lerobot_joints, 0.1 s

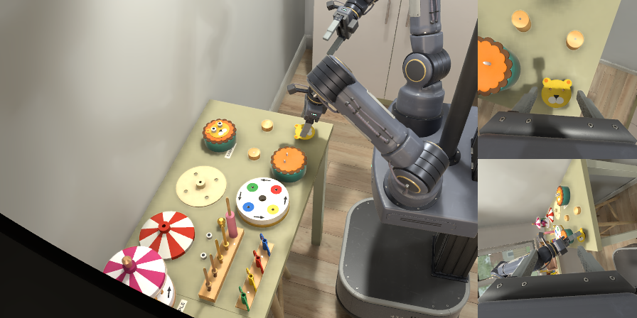R joints 34 14 -16 112 52 83 128, 371 -293 223, 39 85 -34, -14 -31 -94, 80. L joints -26 56 24 103 112 -53 103, 414 -77 57, 29 5 -96, 15 -99 0, 78. Torso joints 446. Camera 210 1127 1336, 23 -61 -76, -96 -25 -8
{"right_j1.pos": 34.2, "right_j2.pos": 13.8, "right_j3.pos": -15.8, "right_j4.pos": 112.5, "right_j5.pos": 51.8, "right_j6.pos": 83.4, "right_j7.pos": 128.3, "right_grip.pos": 72, "left_j1.pos": -25.9, "left_j2.pos": 55.5, "left_j3.pos": 24.1, "left_j4.pos": 102.5, "left_j5.pos": 111.6, "left_j6.pos": -52.8, "left_j7.pos": 103.1, "left_grip.pos": 71, "t1.pos": 446.0}

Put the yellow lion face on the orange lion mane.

{"right_j1.pos": 34.2, "right_j2.pos": 13.8, "right_j3.pos": -15.8, "right_j4.pos": 112.5, "right_j5.pos": 51.8, "right_j6.pos": 83.4, "right_j7.pos": 128.3, "right_grip.pos": 72, "left_j1.pos": -26.5, "left_j2.pos": 57.4, "left_j3.pos": 22.5, "left_j4.pos": 102.9, "left_j5.pos": 109.5, "left_j6.pos": -51.0, "left_j7.pos": 106.3, "left_grip.pos": 71, "t1.pos": 446.0}
